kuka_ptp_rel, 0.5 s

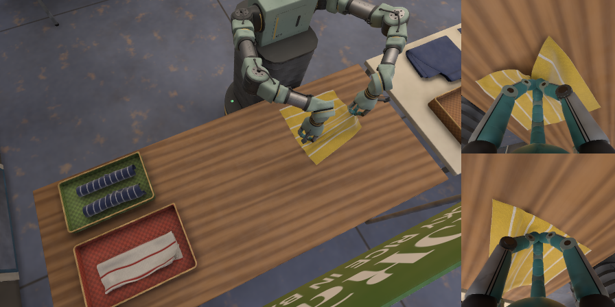R joints 101 22 -104 71 134 -101 -104, 603 -147 100, 0 0 -100, -100 -4 0, 1, tips 0 -5 146, 5 7 146, -10 6 145. L joints 106 21 -113 75 -98 93 23, 589 134 99, 0 0 -100, 100 4 0, 0, tips 0 3 147, 3 -7 147, -7 -5 143. Torso joints 256. Base. Camera 933 -688 1203, -34 16 -93, 42 91 1

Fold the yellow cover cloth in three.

R: GRIP(0.0)
R: SET_thumb({thumb_x 0.0, thumb_y -3.3, thumb_z 1.1})
R: SET_index({index_x 2.8, index_y 2.2, index_z 3.2})
R: SET_middle({middle_x 4.7, middle_y -2.9, middle_z 1.7})
L: PTP_REL {A1 0.03, A2 -0.04, A3 0.00, A4 -0.10, A5 0.02, A6 0.05, A7 -0.08}
L: GRIP(14.3)
